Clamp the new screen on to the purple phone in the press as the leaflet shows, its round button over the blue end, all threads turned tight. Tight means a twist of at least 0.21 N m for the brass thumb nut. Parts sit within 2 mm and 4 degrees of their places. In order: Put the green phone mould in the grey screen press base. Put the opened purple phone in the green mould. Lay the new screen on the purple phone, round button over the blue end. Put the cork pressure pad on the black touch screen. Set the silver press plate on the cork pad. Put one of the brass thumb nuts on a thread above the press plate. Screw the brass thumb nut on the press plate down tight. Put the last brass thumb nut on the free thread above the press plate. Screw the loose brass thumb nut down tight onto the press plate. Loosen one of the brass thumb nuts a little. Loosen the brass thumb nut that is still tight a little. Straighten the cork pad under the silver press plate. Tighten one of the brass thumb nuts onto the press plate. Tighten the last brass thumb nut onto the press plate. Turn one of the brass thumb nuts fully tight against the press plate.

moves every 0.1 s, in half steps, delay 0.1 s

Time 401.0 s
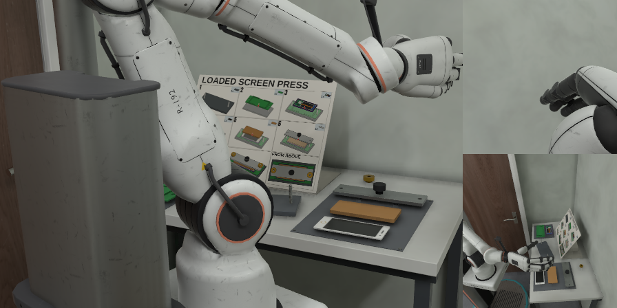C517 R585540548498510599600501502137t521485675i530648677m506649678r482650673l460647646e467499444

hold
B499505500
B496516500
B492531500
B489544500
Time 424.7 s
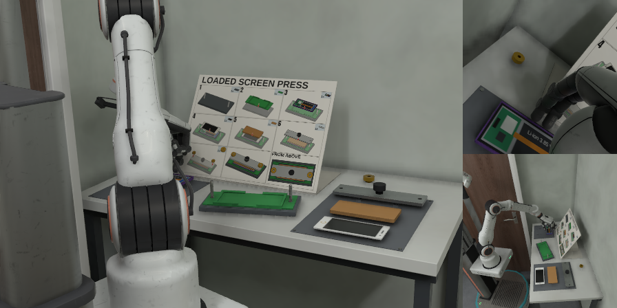C517 R452624640501600501548498588059t521527677i534607678m509607678r486557594l470556584e458514517

R501502496
R501502498t500499500
hold
Rt500505500i500495500m500495500
hold
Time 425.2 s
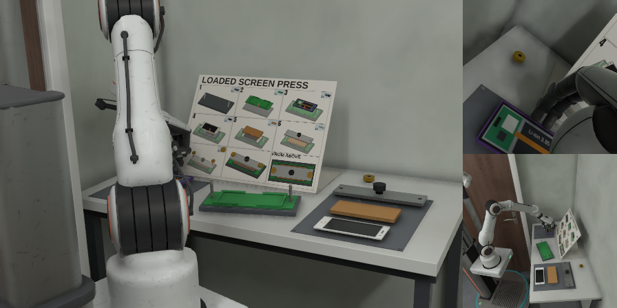C517 R452625640501600501548498588060t521526677i534607678m509607678r486557594l470556584e458514518

Ri500495500m500495500
Rt500505500i500495500m500499500
Rt500505500i500495500
Rt500505500i500499500
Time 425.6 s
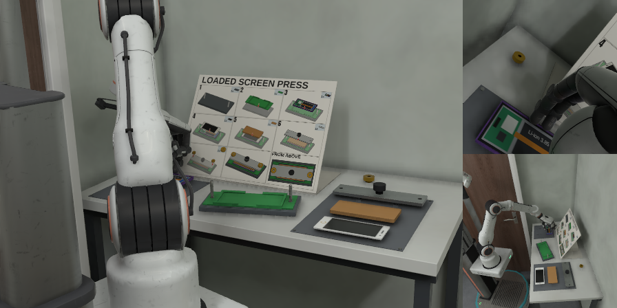C517 R452625640501600501548498588052t521530677i534601678m509605679r486557594l470556584e458514517

Rt500500499i500498500
Rt500505499i499496499m500496499r500500499l500500499
Rt501509498i499493498m500494498r500500496l500500496
Rt501513498i499492498m500493498l501500496
Rr500500496l501501496
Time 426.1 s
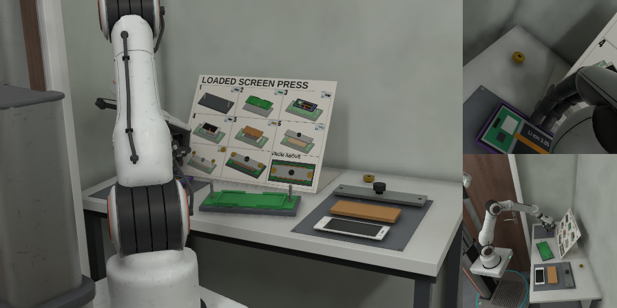C517 R452625640501600501548498588051t521531676i534601678m509604678r486557590l470556581e458514517

Rr500500496l501501496
Rr500501496
Rr500501496l500501497
Rr500501496l500501497
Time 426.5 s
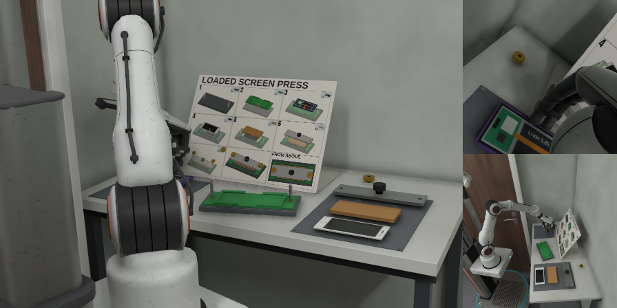C517 R452625640501600501548498588051t521531677i534601678m509604678r486557586l470557577e458514518

R501492496
R502474494r500501496l500501497
R506446494
R513424485
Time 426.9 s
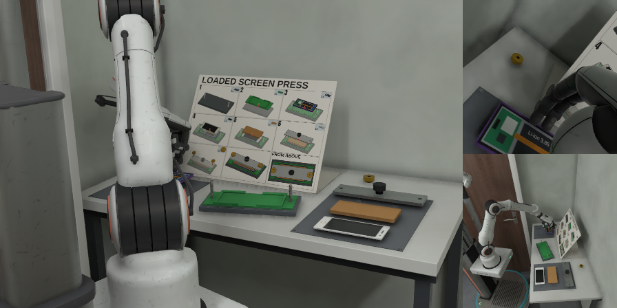C517 R453621640501600501548498588050t520531677i534600678m509604678r486558581l469558574e458514516

R525418475500498500500r499502499l500501499
R543420460500494500500
R560438448500492500500
R571456439500490500500r500502499
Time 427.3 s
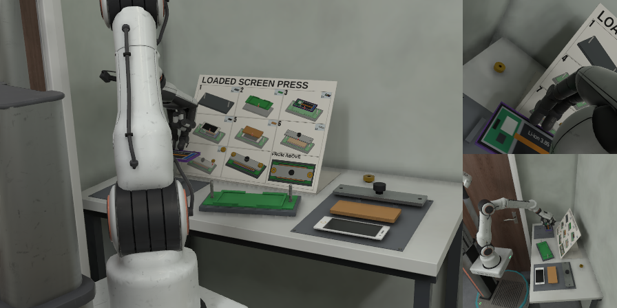C517 R460605633501600502546497589050t520531677i534600678m509604678r486560580l469560572e462509506

R575476434500490500500
R577488433500490500500
R575494433498490499500
R575496433498490499500
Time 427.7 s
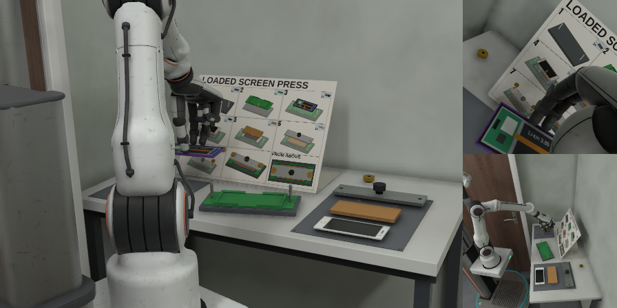C517 R476601619501600503538497592050t520531677i534600678m509604678r486561579l469560572e466504489

R577498433498490499500
R577500433498490499500
R578506431498490499500
R577516433498490499500
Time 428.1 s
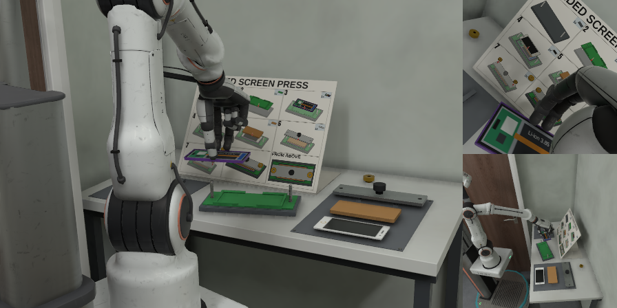C517 R493601605501600502530498595050t520531677i534600678m509604678r486561579l469560572e467503477

R571530439498490499500
R559546450500492500500
R542556462
R528560474499498497500
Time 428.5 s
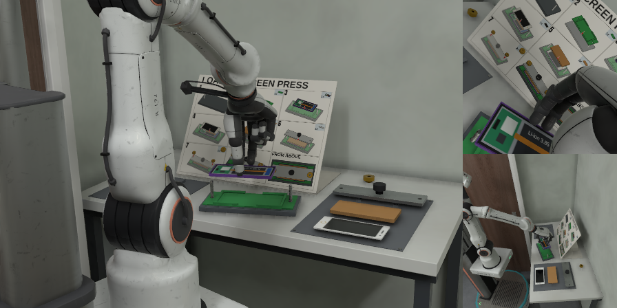C517 R507611592499600503524498597050t520531677i534600678m509604678r486561579l469560572e466503473

R515552486
R509540492
R504526495
hold
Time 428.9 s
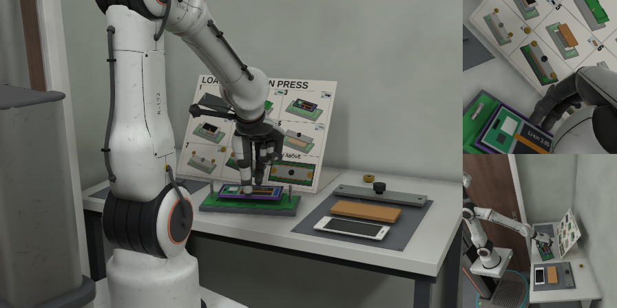C517 R510620590500600502523498597050t520531677i534600678m509604678r486561579l469560572e468503477

hold
hold
R498500499498502499500
R497504501497504501500
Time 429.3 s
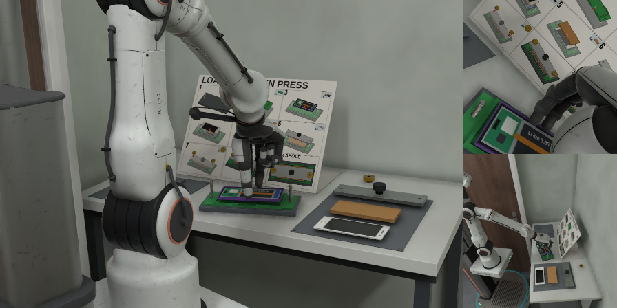C517 R510621590501600502523498597050t520531677i534600678m509604678r486561579l469560572e468503477

R499504502497504501500
R500504500
R500502500
R501504498
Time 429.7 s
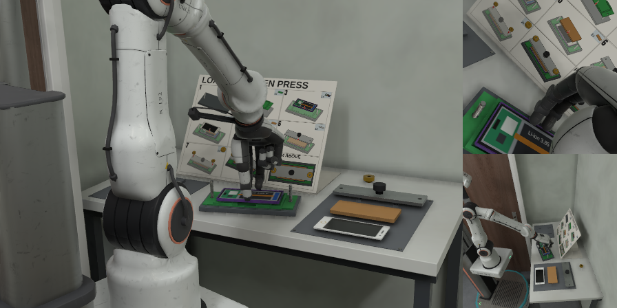C517 R509622590500600500526500597050t520531677i534600678m509604678r486561579l469560572e468503478

R501504498
R501504498
hold
R501502498
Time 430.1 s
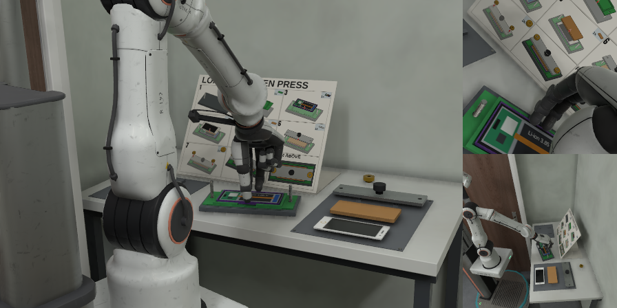C517 R509623590500600500526500597050t520531677i534600678m509604678r486561579l469560572e469503479

R501504498
hold
R501498498
hold
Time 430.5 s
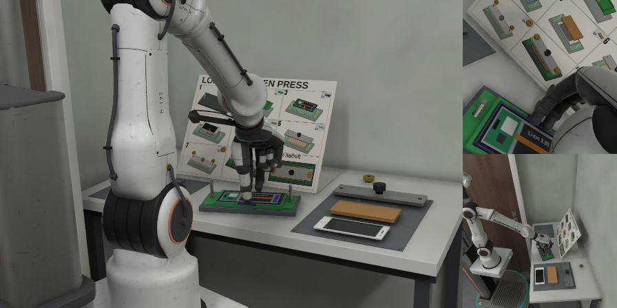C517 R509623590500600500526500597050t520531677i534600678m509604678r486561579l469560572e469503479

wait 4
Rt502513498i499494499r499500501
Rt502506499i499499500m500497499r500498505l501498505
Rt502499500i500504500m500501500r500495508l502495507
Rt501496500i500507500m500503500r500497511l501497510
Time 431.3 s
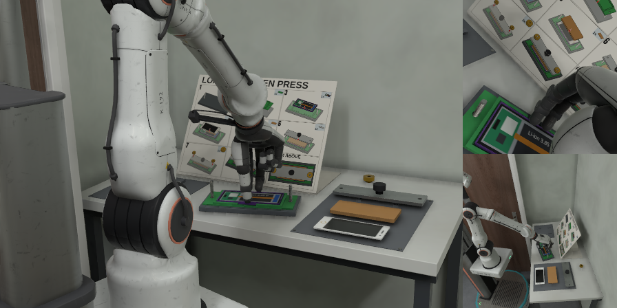C517 R509623590500600500526500597051t520531677i533600678m509604678r486559585l470557577e469503479

Rt501495500i500507500r500499508
R499500497t501495500i500503500r500501505
Rt501496500r500500503l500500502
hold
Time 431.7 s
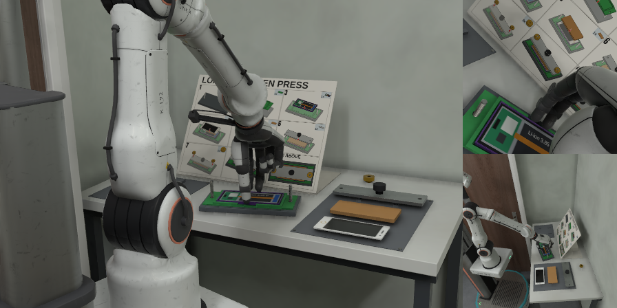C517 R509623590500600500526500597060t521526677i534607678m509607678r486558593l470556583e469503479

Rt500498500
Rt500501500
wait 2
R503476497
R506454496500502500500t499502500i500498500m500498500
R513446487500506500500t500504500r500500499
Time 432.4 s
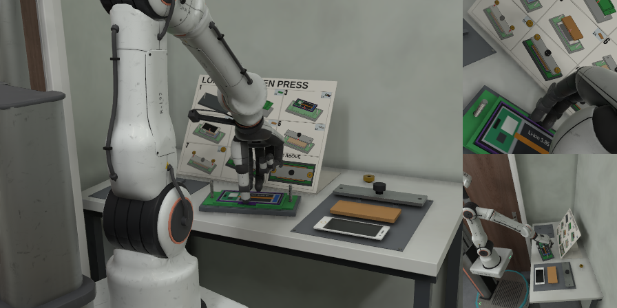C517 R510620590500600500526500597060t522526677i534607678m509607678r486557594l469555585e467503476

R521450482500512500500t500502500i500499500m500499500r500500499
R524460479500522500500r500499500
R522472480500532500500r500500501
R516484482498536499500
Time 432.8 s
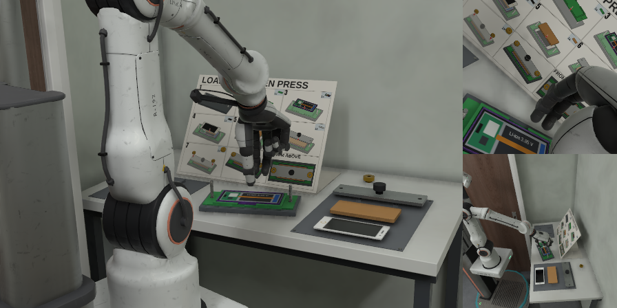C517 R514611587500600501538499592056t522528677i534605678m509605678r486557594l469555585e464503469

R516488484498538499500
R518490485498538499500
R518492485498536499500
R518492485499536497500
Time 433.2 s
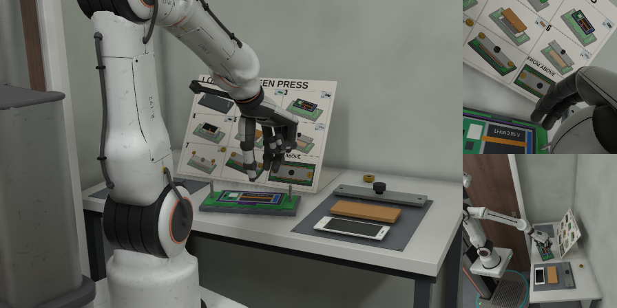C517 R517608584500600501560499580056t522528677i534605678m509605678r486557594l469556585e463503467

R518494485499536497500
R518496485498538499500
R518498483498538499500
R518496485498536499500
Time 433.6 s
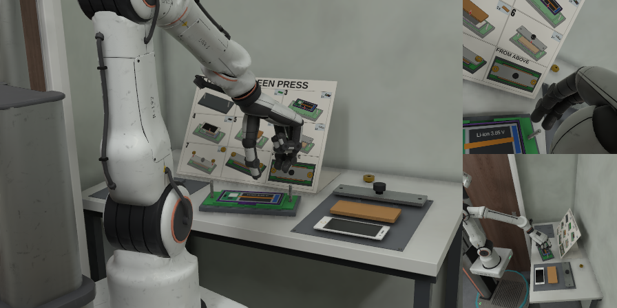C517 R522607580500600501583499556056t522528677i534605678m509605678r486557594l469556585e464503468

R518496485498536499500
R516498484498536499500
R516500484498536499500
R518500483498538499500
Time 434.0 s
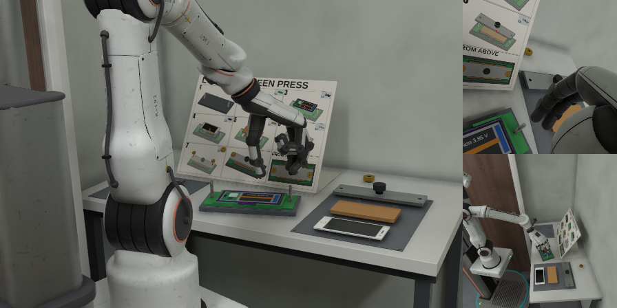C517 R525606577501600501594499535056t522528677i534605678m509605678r486557594l469556585e465503470

R518502483498538499500
R518502485498536499500
R518502485497536501500
R518502483497538501500
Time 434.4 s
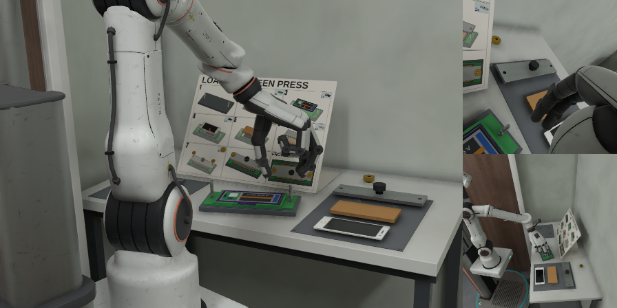C517 R530606573501600501600499504056t522528677i534605678m509605678r486557594l469556585e467503477

R516502484498536499500
R518500485498536499500
R518500483498538499500
R518502483498538499500
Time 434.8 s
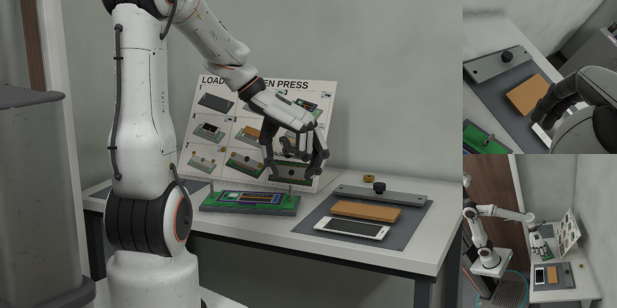C517 R534605570501600501597499476056t522528677i534605678m509605678r486557594l469556585e469503483

R518502483497536501500
R518502485497536501500
R520500484500538500500
R520500484500536500500
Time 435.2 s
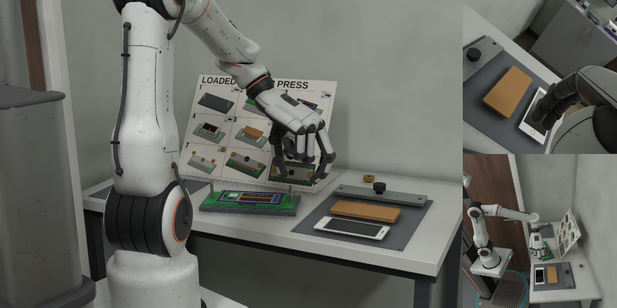C517 R538606567501600500586499449056t522528677i534605678m509605678r486557594l469556585e473504490

R518500483498536499500
R518500485497536501500
R518502483497536501500
R518502483500536500500
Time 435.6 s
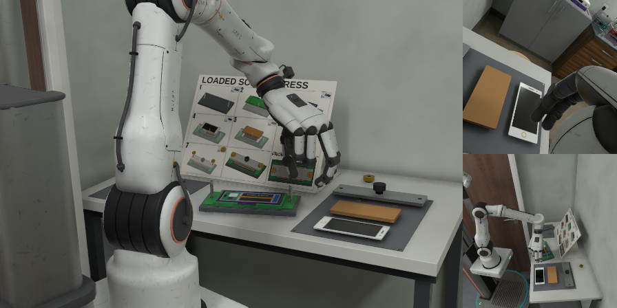C517 R542606563501600499568499427056t522528677i534605678m509605678r486557594l469556585e477506497

R518502483500538500500
R518500483498536499500
R520502484498536499500
R518502483500536500500
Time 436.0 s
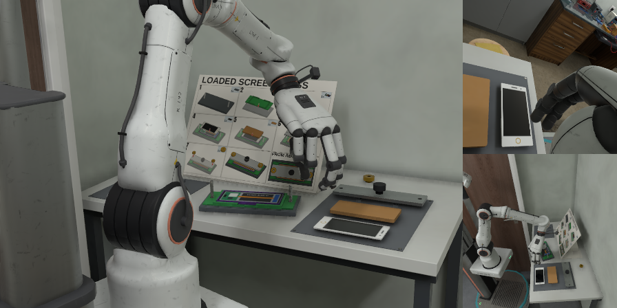C517 R546606560502600499545498411056t522528677i534605678m509605678r486557594l469556585e482509503

R518502483499536502500
R518502483499536502500
R520504484500536500500
R518504483500536500500
